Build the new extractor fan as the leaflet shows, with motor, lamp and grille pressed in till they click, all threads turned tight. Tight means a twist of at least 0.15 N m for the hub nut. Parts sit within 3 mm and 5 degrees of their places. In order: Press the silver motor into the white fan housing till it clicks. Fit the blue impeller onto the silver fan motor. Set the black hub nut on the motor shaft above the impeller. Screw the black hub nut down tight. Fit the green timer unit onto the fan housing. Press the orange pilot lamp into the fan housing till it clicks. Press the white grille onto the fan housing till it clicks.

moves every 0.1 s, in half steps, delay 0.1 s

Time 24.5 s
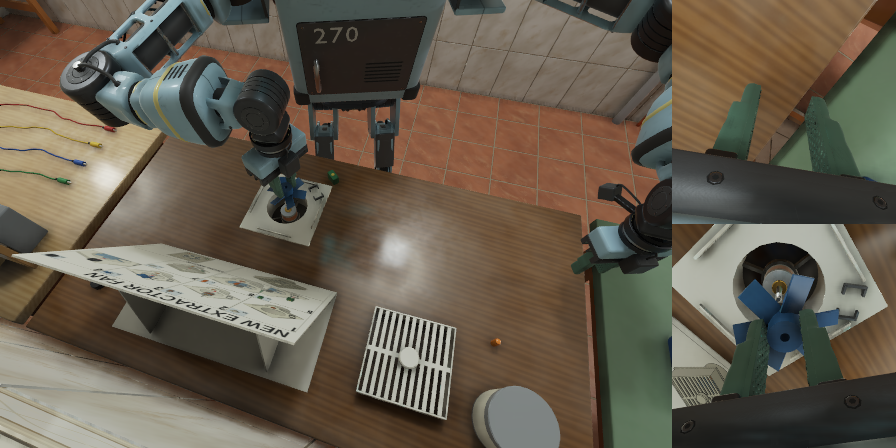C561 R468638349500600499568500574025e395592371 L615651307500600500600500503035e631575379

R497510499
hold
hold
R501508502
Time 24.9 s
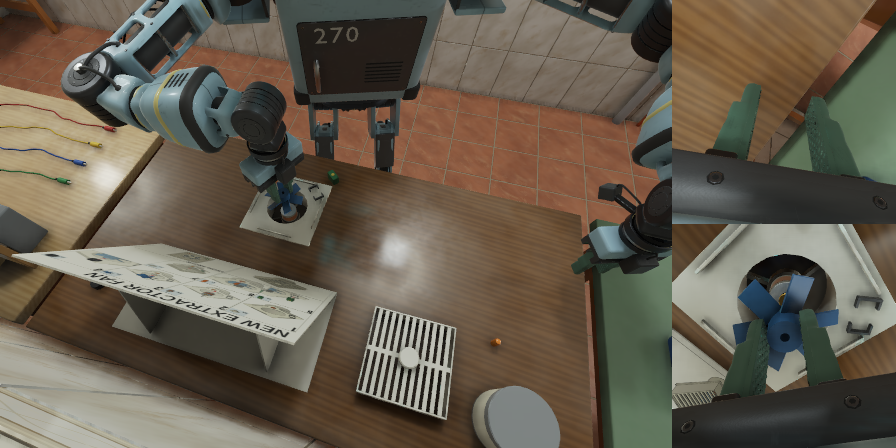C561 R467642349500600499569501573025e394594373 L615651307500600500600500503035e631575379

R503514503
R503512501
R500508500
R500510500
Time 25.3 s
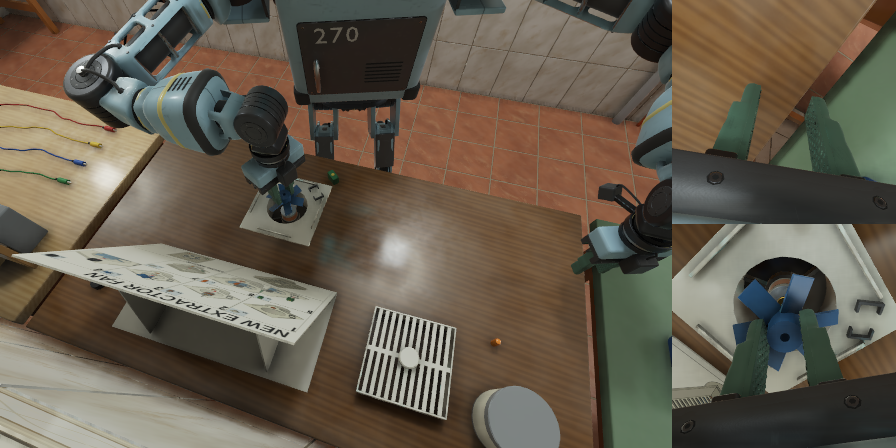C561 R467644349500600500569500573025e394595373 L615651307500600500600500503035e631575379

R500512500
R500512500
R500510500
R500506500
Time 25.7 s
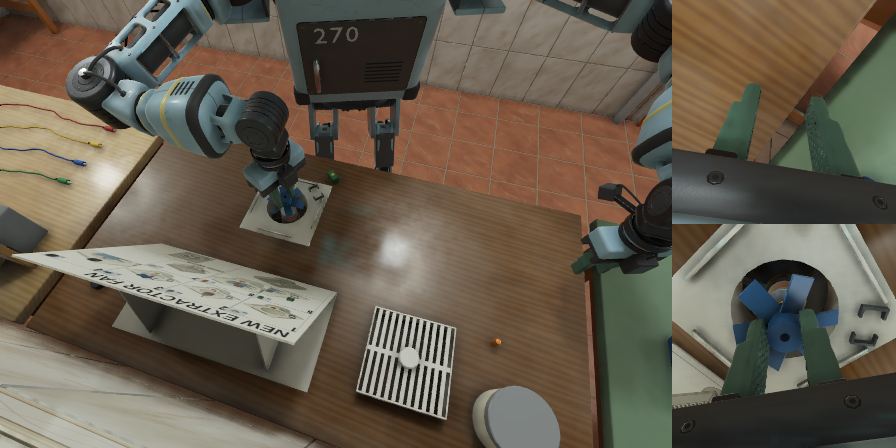C561 R467647349500600500569500573025e394596373 L615651307500600500600500503035e631575379

hold
hold
R500512500
R500526500
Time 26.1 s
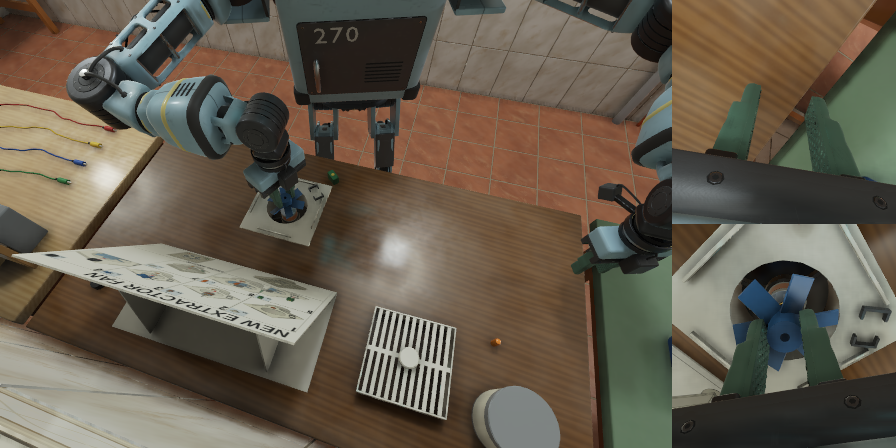C561 R467648349500600499569500573025e394596373 L615651307500600500600500503035e631575379

R500530500
R500524500
R500514500
hold
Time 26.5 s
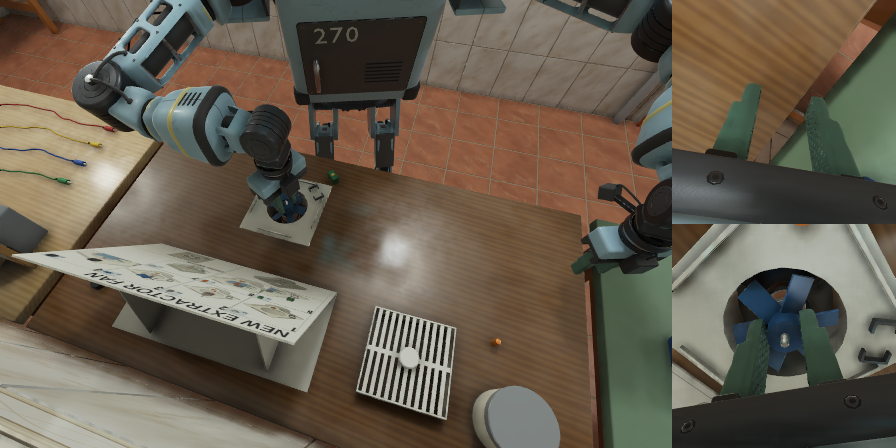C561 R467653349500600500569500573025e395599374 L615651307500600500600500503035e631575379

hold
hold
R501504502500500500513
hold
hold
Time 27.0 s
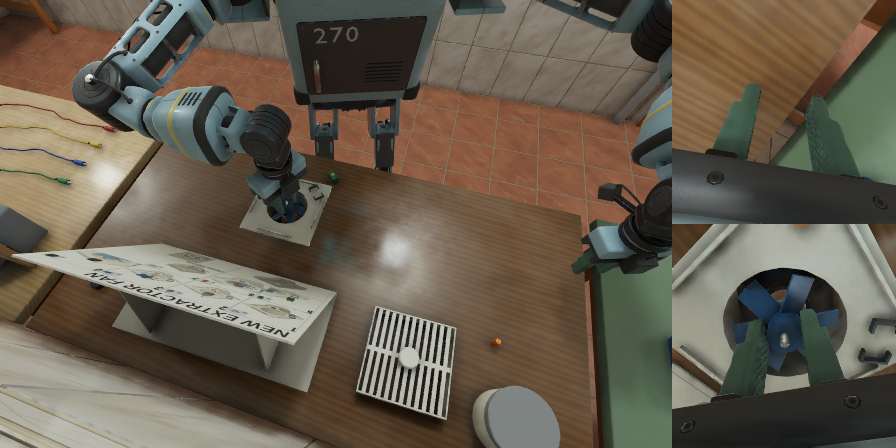C561 R467653349500600499569501573032e395599374 L615651307500600500600500503035e631575379

hold
hold
hold
R499466498502502499512
R497426493502504499500
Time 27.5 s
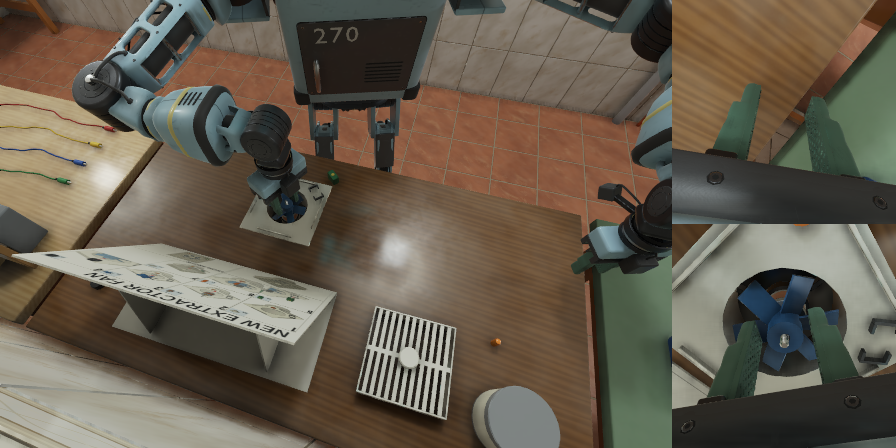C561 R467653349500600500569500573038e395599374 L615651307500600500600500503035e631575379

R492402479500514500500
R482402475501524502500
R457412482500528500500
R431426494500528500500
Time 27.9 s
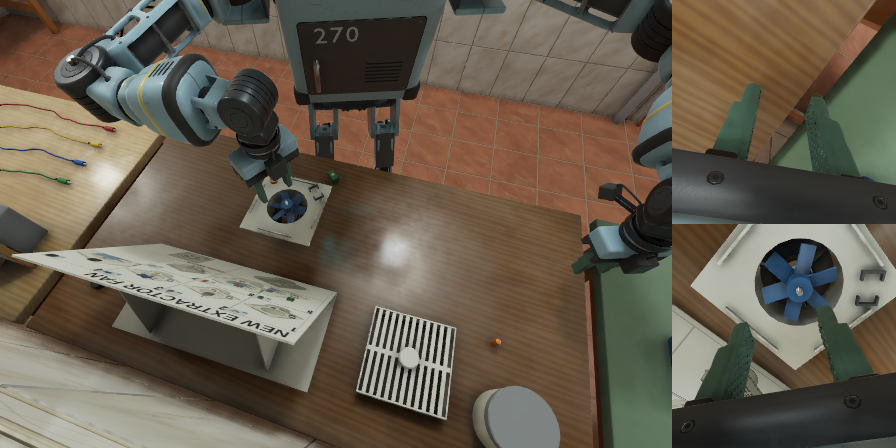C561 R464632345500600500578501563049e394590372 L615651307500600500600500503035e631575379

R409452508500530500500
R398478519500530500500
R393498521501530502500
R394510520501528502500e439480589
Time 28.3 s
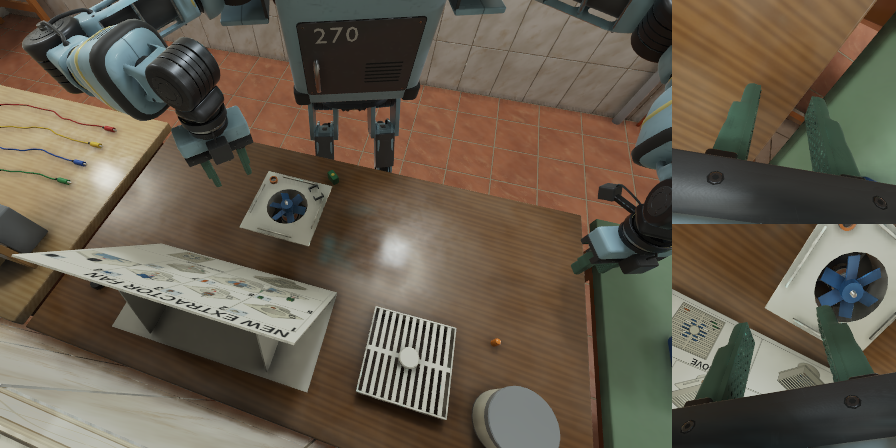C561 R444623347500600499590500544049e381584384 L615651307500600500600500503035e631575379

R394520520500528500500
R393524516500528500500
R395530511501528502500
R398534506501530502500
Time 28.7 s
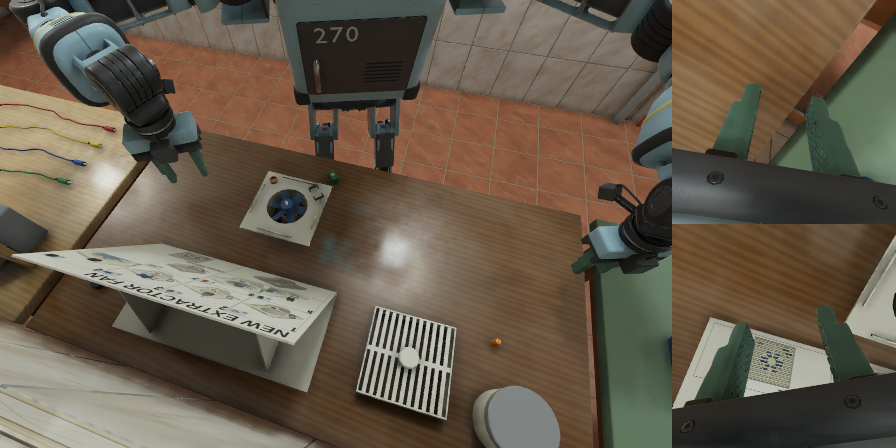C561 R421628351500600500597500523049e369580404 L615651307500600500600500503035e631575379

R397538500500530500500
R398538495500528500500
R398540489501528502500
R401540481499530503500
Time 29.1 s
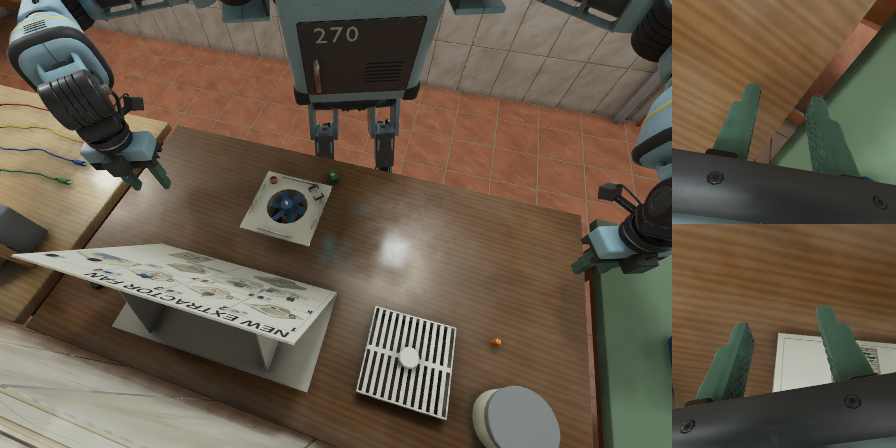C561 R398636350500600500600500501049e365578418 L615651307500600500600500503035e631575379

R406540471498530501500
R409542461500528500500
R415542450500528500500
R421538442498530501500
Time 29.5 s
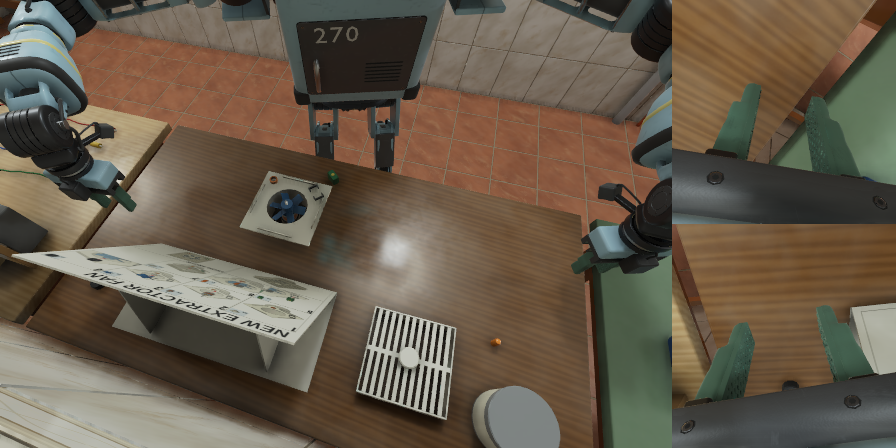C561 R377645343500600500598500479049e365579419 L615651307500600500600500503035e631575379

R433534429499528503500e521524435
R446530418501528502500
R471522404500528500500
R497514405498528501500
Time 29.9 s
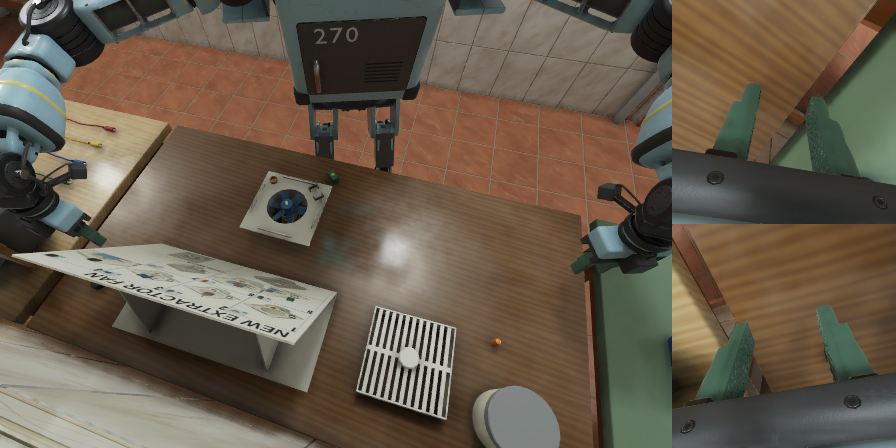C561 R363652327500600501591500458049e369585405 L615651307500600500600500503035e631575379

R527502430499522503500
R543494461499514503500
R530494483
R511498496
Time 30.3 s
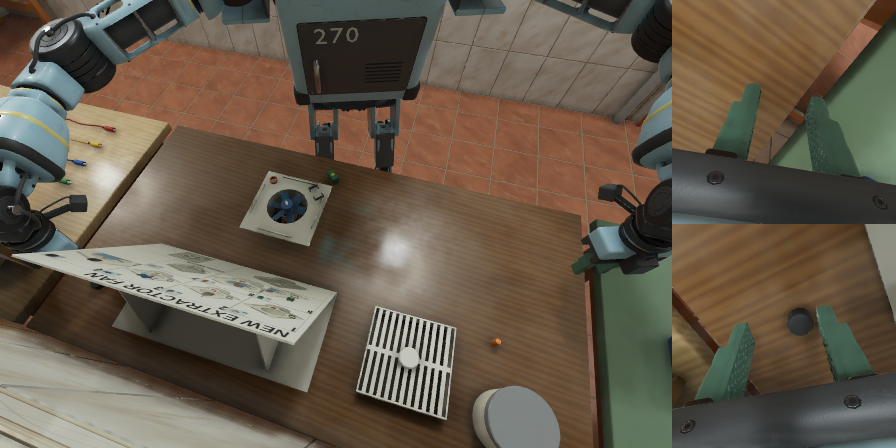C561 R368652314500600500584500445049e377588390 L615651307500600500600500503035e631575379

R504500499500500500500
hold
R501502497
R493514488
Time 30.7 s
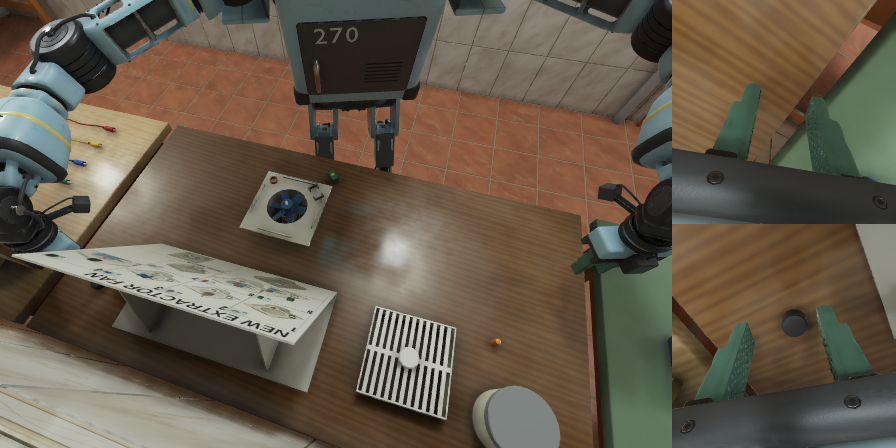C561 R368652313499600500583500445049e378588389 L615651307500600500600500503035e631575379

R486530475
R488542474
R490544480
R494538489
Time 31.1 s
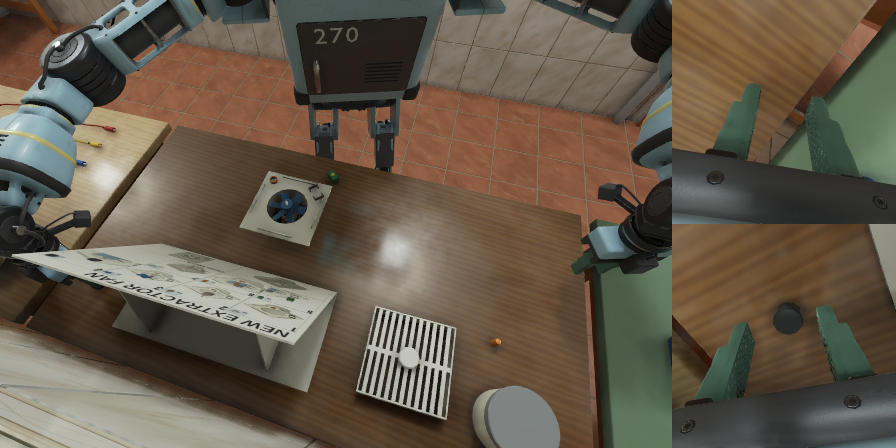C561 R366659309500600500584500445049e382591384 L615651307500600500600500503035e631575379

R498532494
R499520498
hold
hold
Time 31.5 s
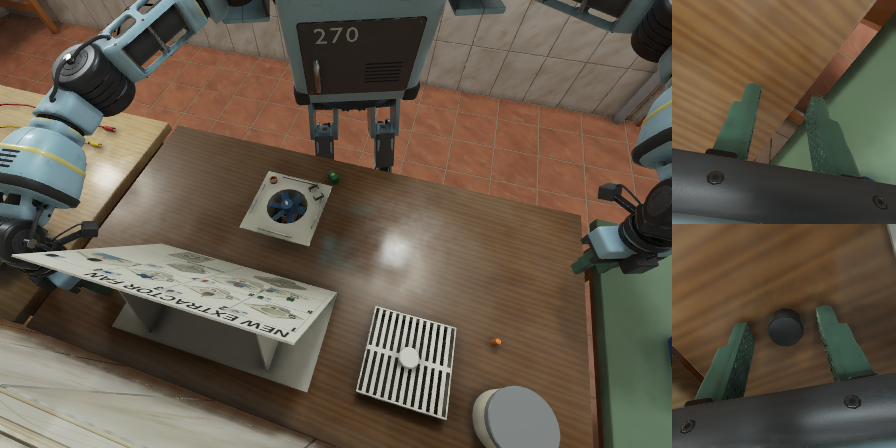C561 R365665308499600500584500445049e386594380 L615651307500600500600500503035e631575379

hold
R500500500500500500460
R500500500500500500460
R500500500500500500460
R500500500500500500469
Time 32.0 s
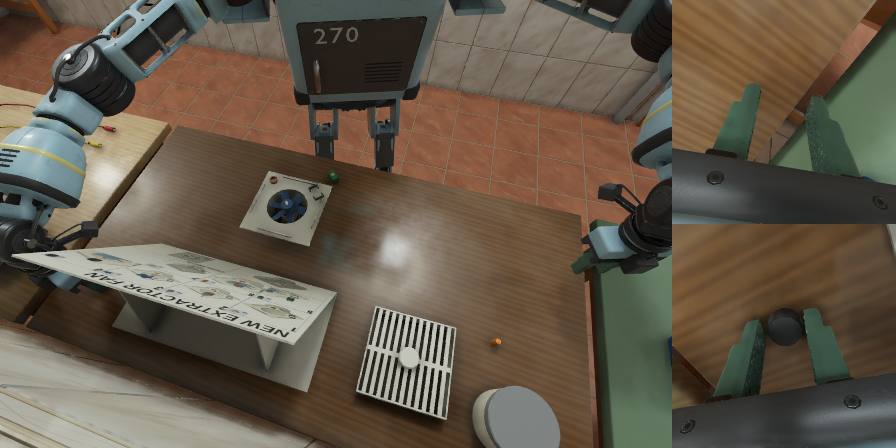C561 R365665308499600500584500445026e386594380 L615651307500600500600500503035e631575379

hold
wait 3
R500464511500496500500
R500428523500490500500
R498414548499484498500
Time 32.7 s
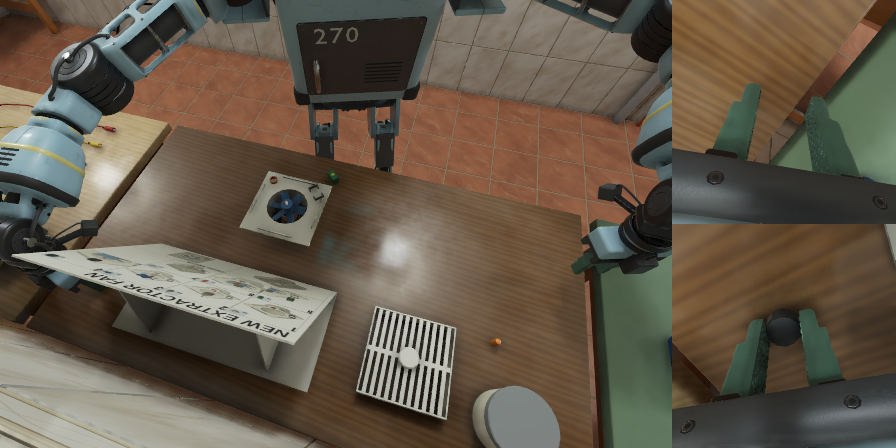C561 R366662308499600500584501446025e384593382 L615651307500600500600500503035e631575379

R504422567501480497500
R505428577502478499500
R509434582500476500500
R511438588499476498500
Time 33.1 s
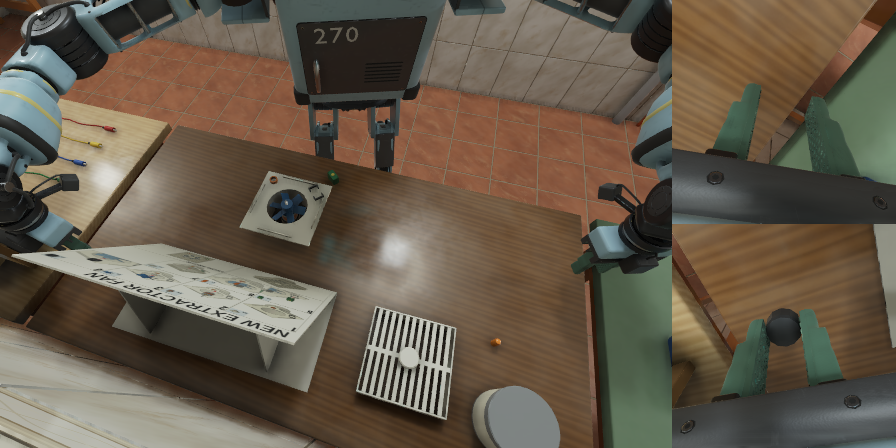C561 R366645322499600500591501459025e372585398 L615651307500600500600500503035e631575379

R514440589501476497500
R520442589502476499500
R524442587502478499500
R528442586502478499500
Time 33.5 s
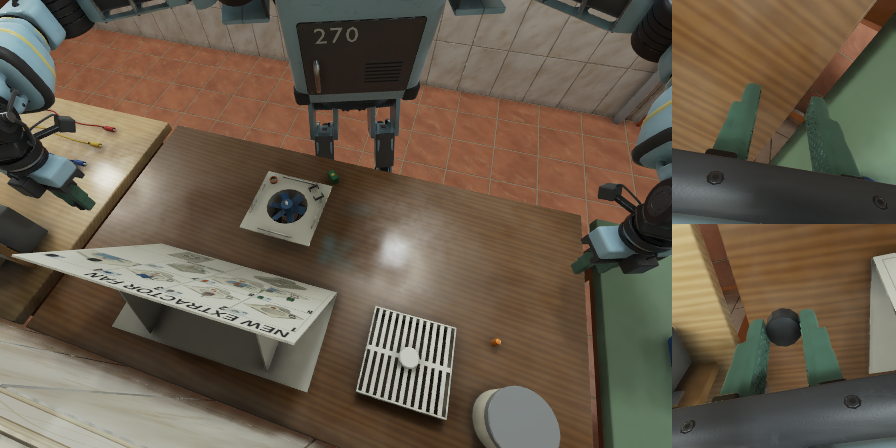C561 R370632341499600499597501476025e365577418 L615651307500600500600500503035e631575379

R531442584501476497500
R537444582501476497500
R544442578502478499500
R552442572502478499500e503488554
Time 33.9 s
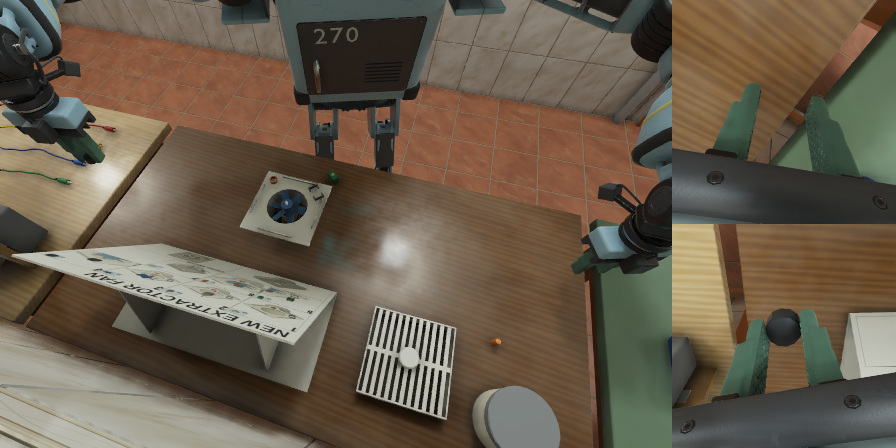C561 R377620360499600499600501493025e363570436 L615651307500600500600500503035e631575379

R559444568502476499500e503496544
R569446560502476499500
R578446550501478497500
R586452536501478497500
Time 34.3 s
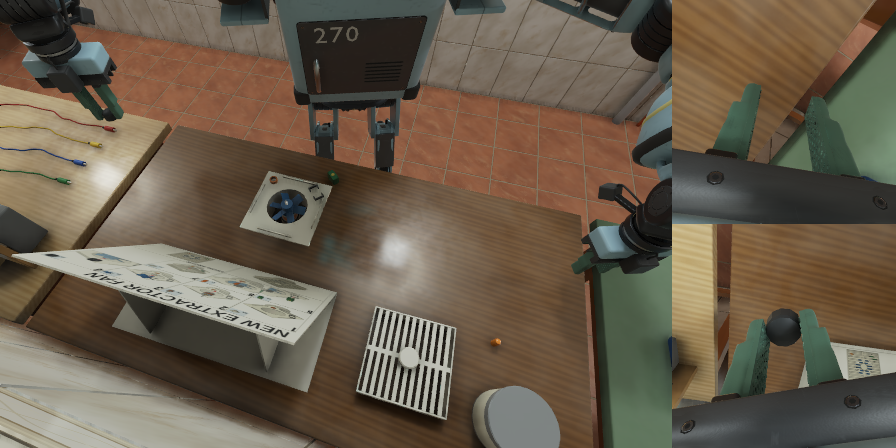C561 R390607375499600499599501511025e364568445 L615650307500600500600500503035e631575379

R594456523501476497500
R601464507501476497500
R606472493501476497500
R607482479502476499500
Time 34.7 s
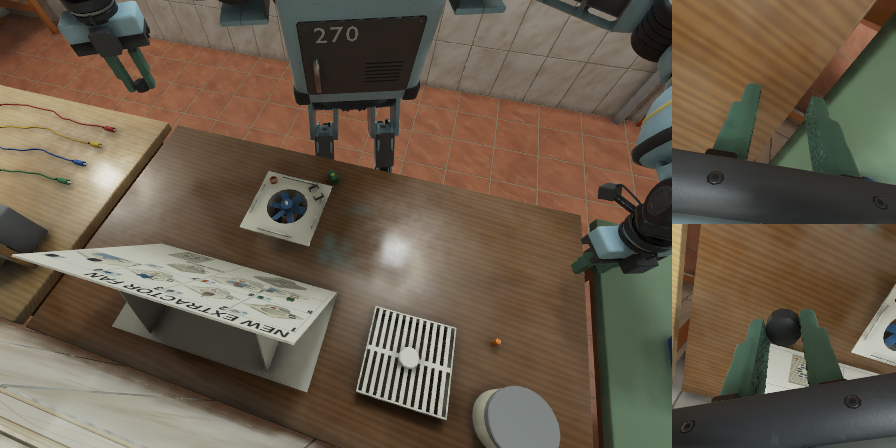C561 R410598381499600499596501527025e363569436 L615651307500600500600500503035e631575379

R605494467502476499500
R602506458501478497500e541510359
R598514453499478498500e550500377
R593524451499476498500e552490398
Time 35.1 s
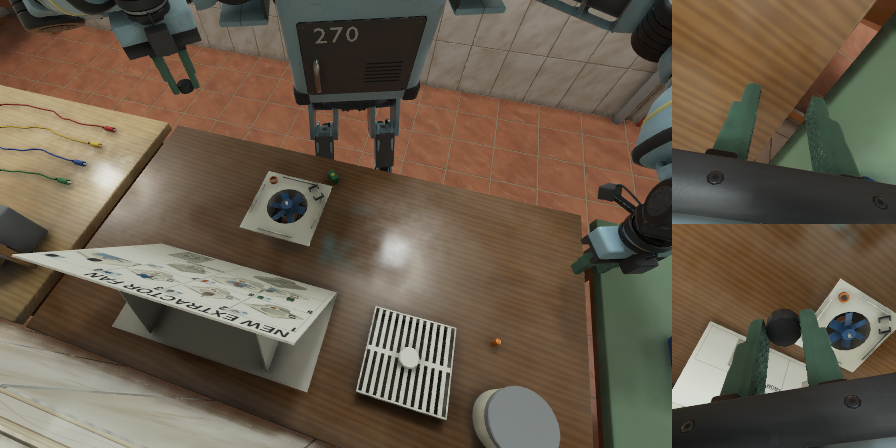C561 R432597375499600500590501544025e369572404 L615651307500600500600500503035e631575379

R587534446499476498500e553490412
R580548445499478498500e554508422
R571558444499478498500e554522433
R561570447499476498500
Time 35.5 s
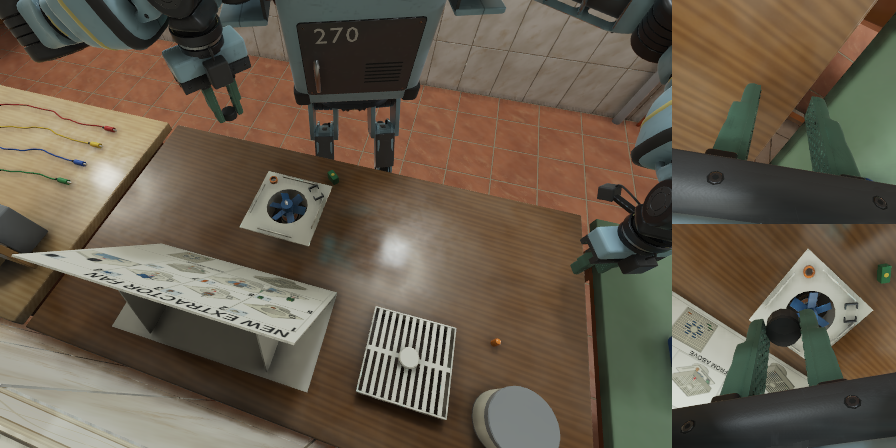C561 R451604363499600500581500559025e381572383 L615651307500600500600500503035e631575379

R555580452500476500500
R544586458498478501500
R536594465497478499500
R524600474499478498500
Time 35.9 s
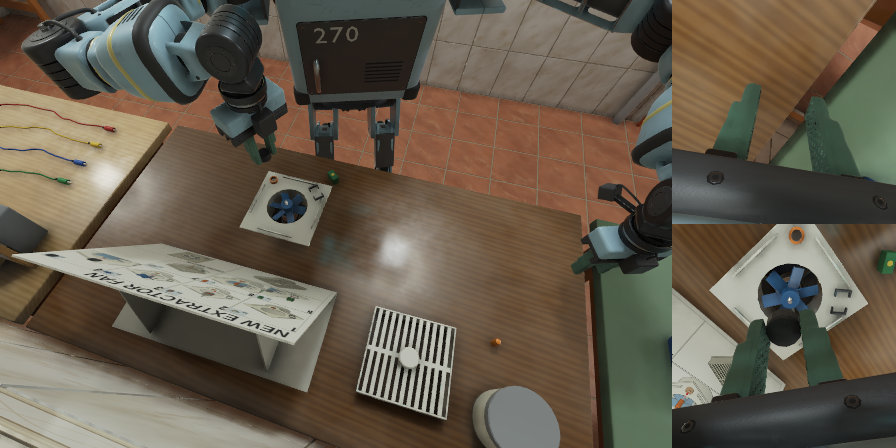C561 R463620353499600501569500572025e391580373 L615651307500600500600500503035e631575379

R515598482500478500500
R507582489498484501500
R504560494497488499500
R501532497
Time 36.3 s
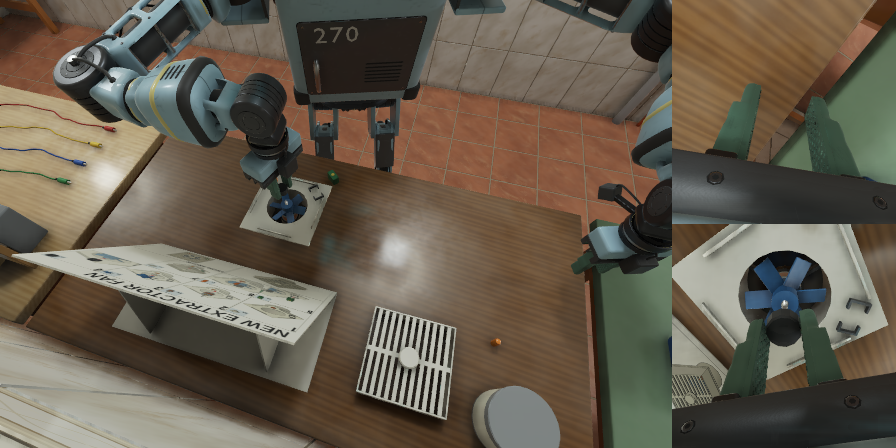C561 R467640349499600500557500582025e395591371 L615651307500600500600500503035e631575379

hold
hold
hold
R501506502
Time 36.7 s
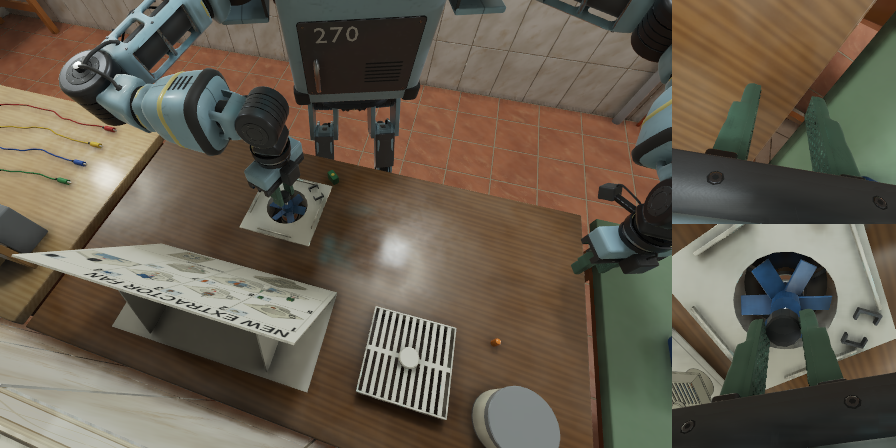C561 R468644348500600499555501583025e395592372 L615651307500600500600500503035e631575379

R501514502
R503514501
R500510500
R500510500
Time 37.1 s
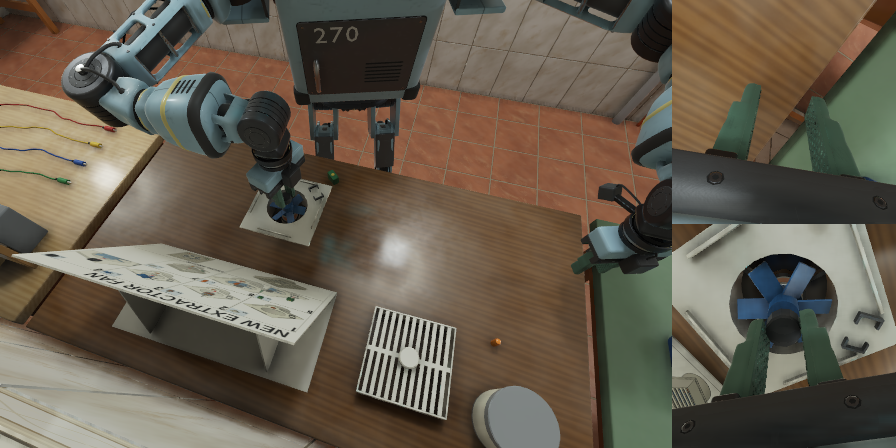C561 R468646349500600499555501583025e395594372 L615651307500600500600500503035e631575379

R500512500
R500512500
R500512500
hold
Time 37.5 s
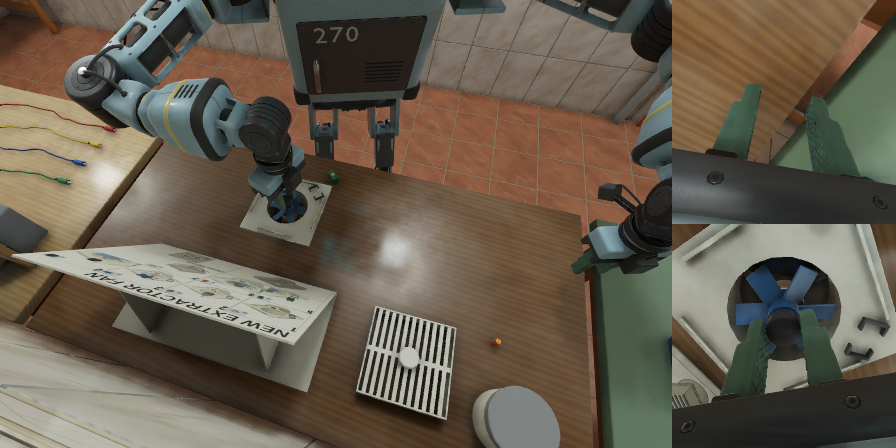C561 R468649349500600500555501583025e395595372 L615651307500600500600500503035e631575379

hold
hold
hold
R500506500500546500500
R500506500500592500500e501508502
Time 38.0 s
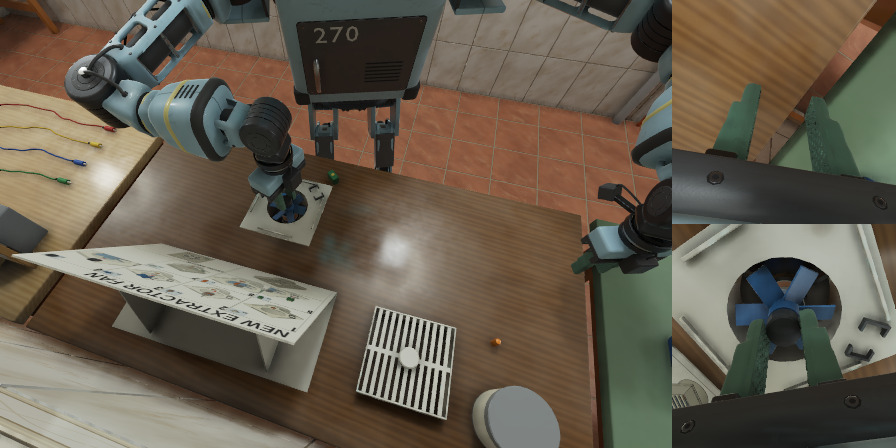C561 R468649349500600499559501581025e395595372 L615651307500600500600500503035e631575379

R500506500500606500500
R500506500498608501500
R500506500498610501500
R500506500498610501500
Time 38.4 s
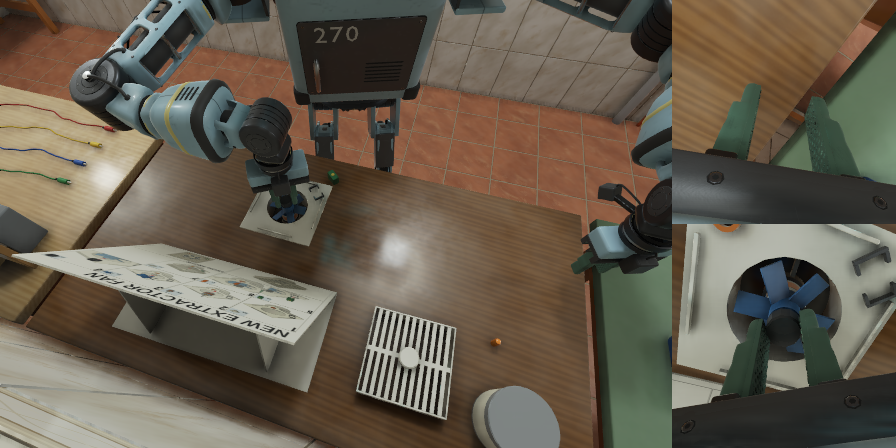C561 R468649348499600500599501514025e395597373 L615651307500600500600500503035e631575379

R500506500498608501500
R500506500498610501500
R500506500498610501500
R500506500498610501500
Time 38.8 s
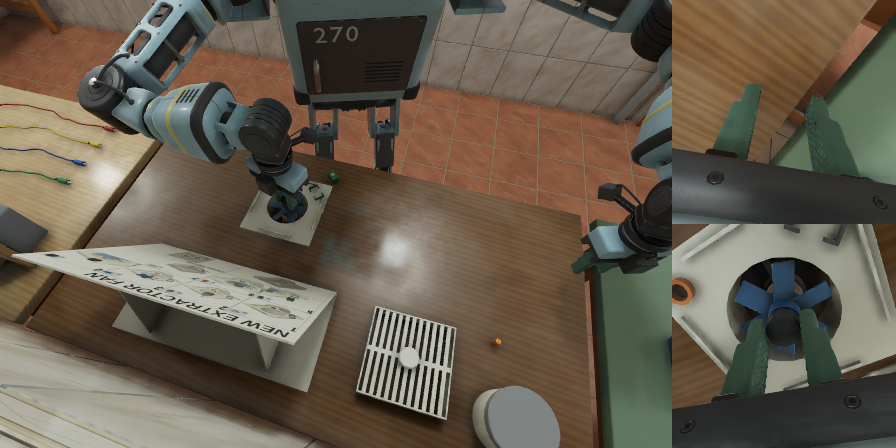C561 R468649348499600500577501437025e396601374 L615651307500600500600500503035e631575379

R500506500498608501500
R500506500498608501500e501512504
R500506500498610501500
R500506500496610501500
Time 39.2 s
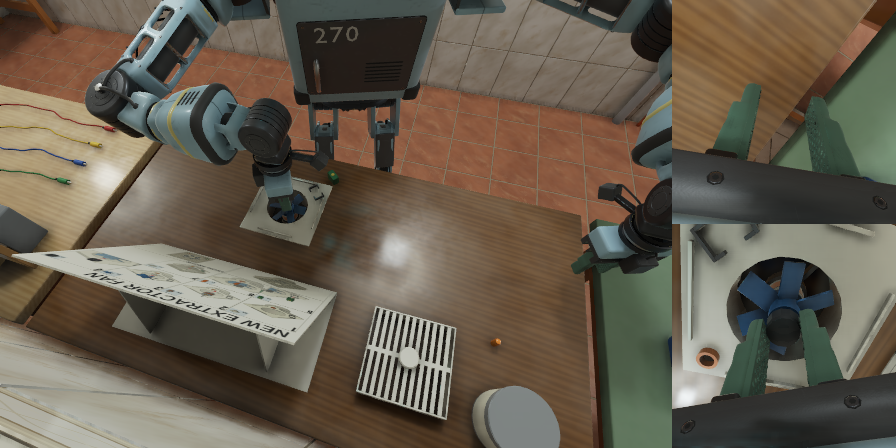C561 R468649348500600501507501400025e396604375 L615651307500600500600500503035e631575379

R500506500496610501500
R500506500498610501500
R500506500498610501500
R500506500498608501500
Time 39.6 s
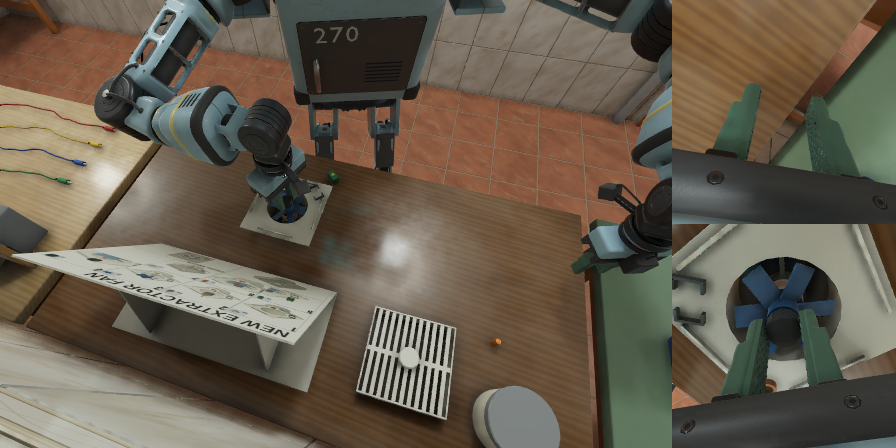C561 R468649349500600500431500428025e397608376 L615651307500600500600500503035e631575379

R500506500496608501500
R500506500497610503500
R500506500499610503500
R500506500499608503500
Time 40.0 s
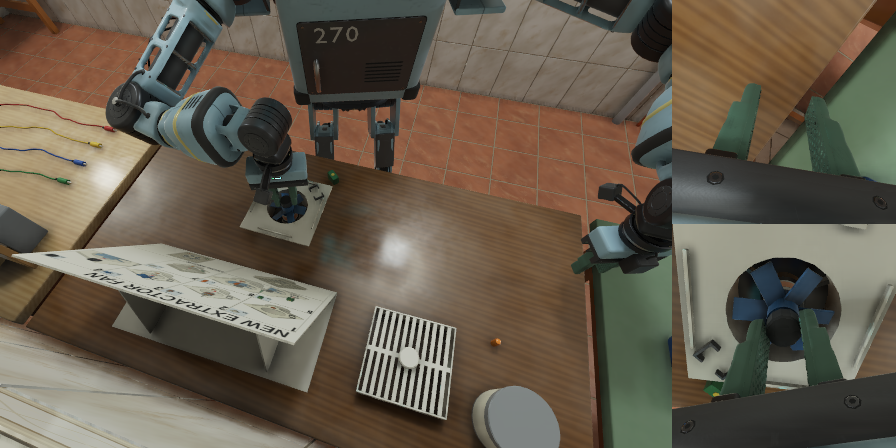C561 R468649348500600500400500501025e399612378 L615651307500600500600500503035e631575379

R498506501499608503500
R498506501499610503500
R499506503501608502500e509516507
R498504501498606501500e498500501
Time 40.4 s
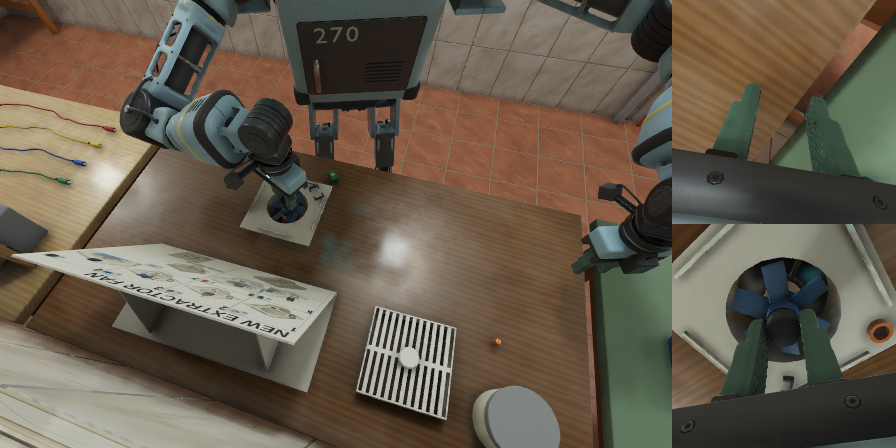C561 R468649348500600500433500574025e401618379 L615651307500600500600500503035e631575379

R499506503499606503500
R499506503501602502500
R499504503500568500500
R499504503500526500500
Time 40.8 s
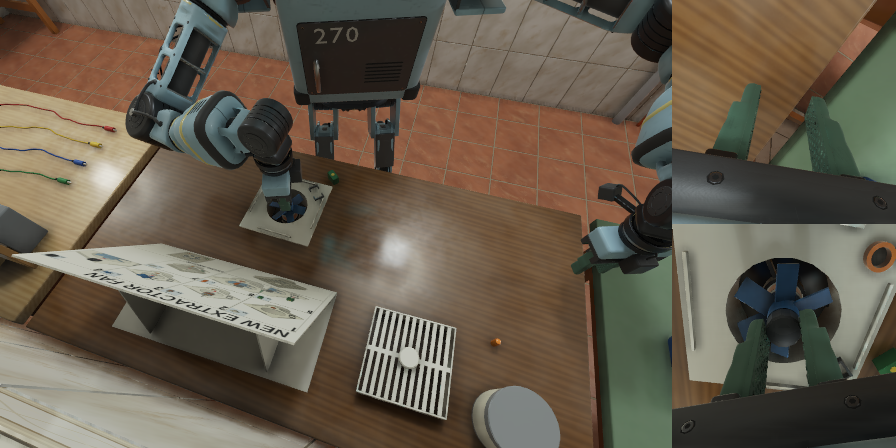C561 R468649348500600500501500600025e403620380 L615651307500600500600500503035e631575379

hold
hold
R501504502500500500512
hold
R500504500
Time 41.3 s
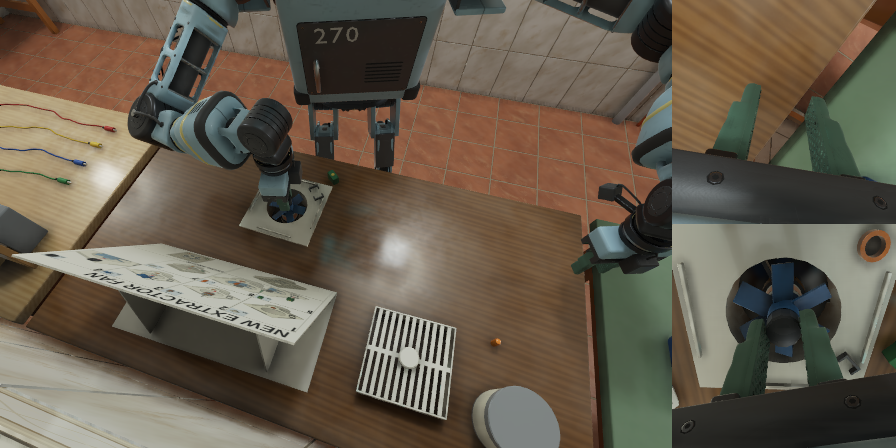C561 R468649348500600500506500600027e403621381 L615651307500600500600500503035e631575379

hold
R499498498500480500500e488472490
R501496497500440500500e469430473
R501494497500410500500e468418471
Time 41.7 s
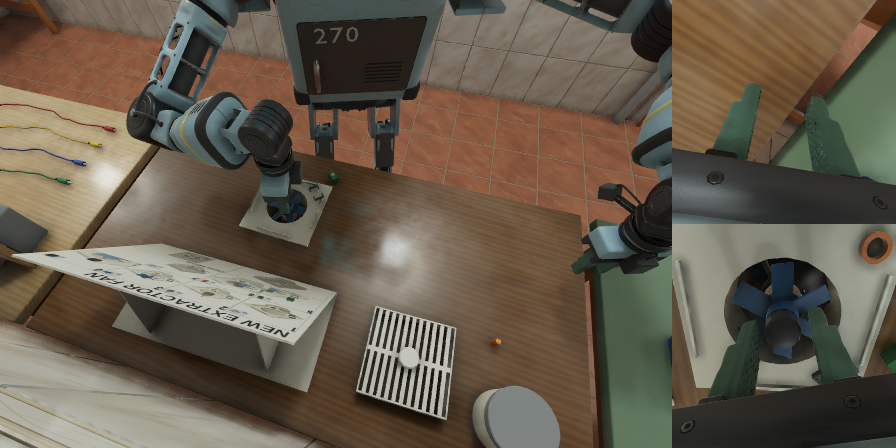C561 R468650348500600500500500600037e402619380 L615651307500600500600500503035e631575379

R499498498502400499500
R500498500502398499500
R500500500502398499500
R500500500502398499500
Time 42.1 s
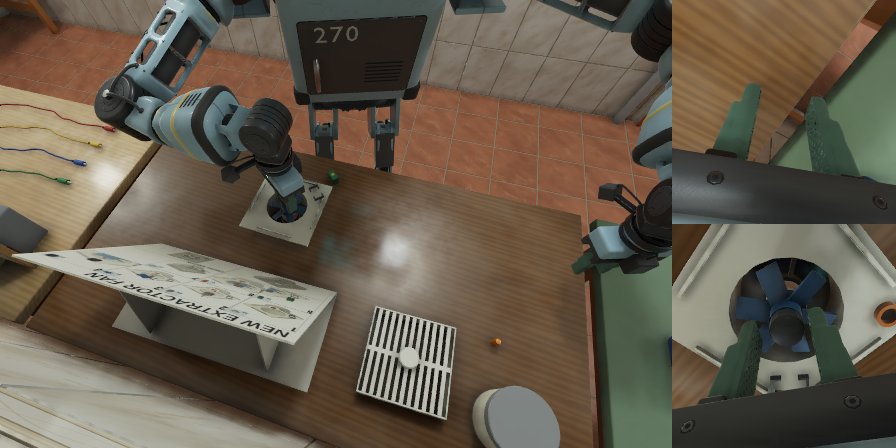C561 R468649348499600500433500575037e398607376 L615651307500600500600500503035e631575379

R500500500502398499500
R500500500502398499500
R500500500502398499500e493478494
R500500500502398499500
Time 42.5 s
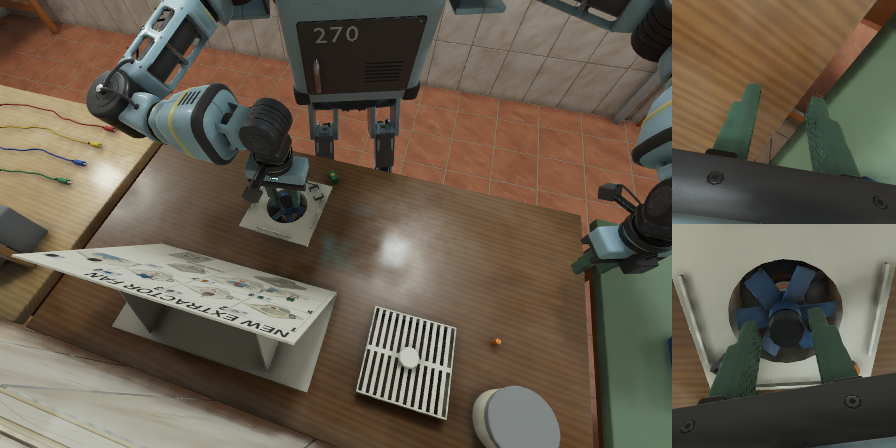C561 R468649348499600500400499506037e397604375 L615651307500600500600500503035e631575379

R500498500502398499500
R500500500502398499500
R500500500500398500500
R499500498500398500500
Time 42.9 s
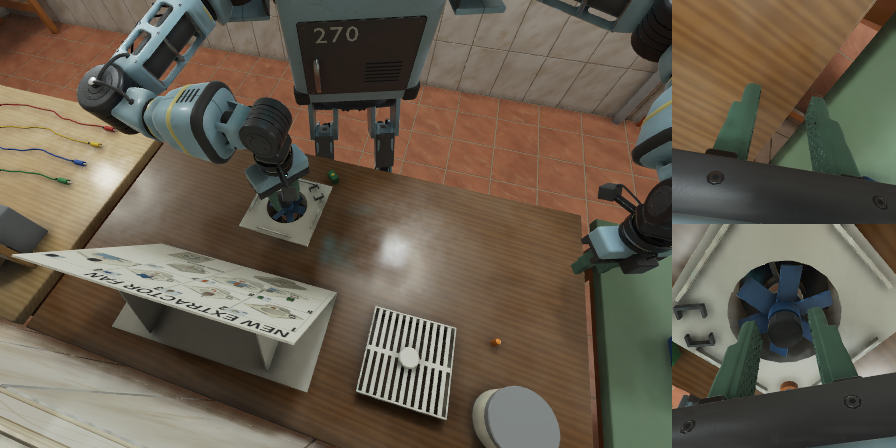C561 R468649348499600500425500434037e396600374 L615651307500600500600500503035e631575379

R499500498502398499500
R500500500502398499500
R500498500502398499500
R500500500502398499500
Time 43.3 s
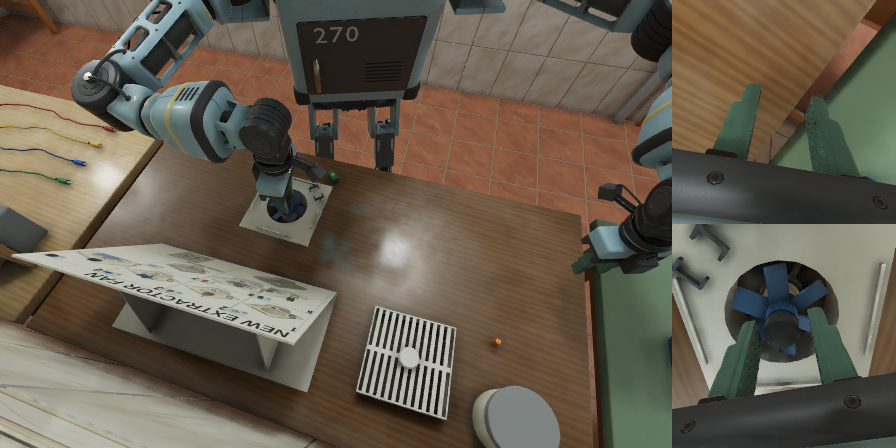C561 R468649348499600499492499400037e395597373 L615651307500600500600500503035e631575379

R500500500502398499500
R500500500502398499500e500482494
R500500500503398501500
R500500500500398500500
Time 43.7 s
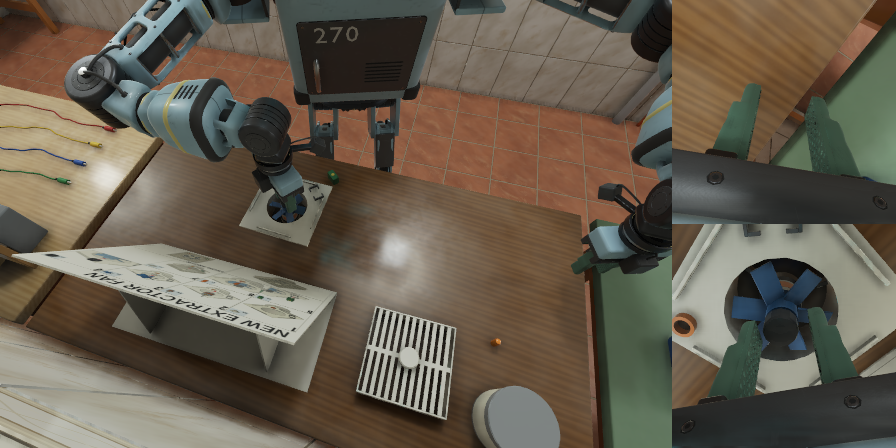C561 R468649348500600500565500424037e395594372 L615651307500600500600500503035e631575379

R500500500500398500500
R500500500503398501500
R502500499503398501500
R502500499502398499500
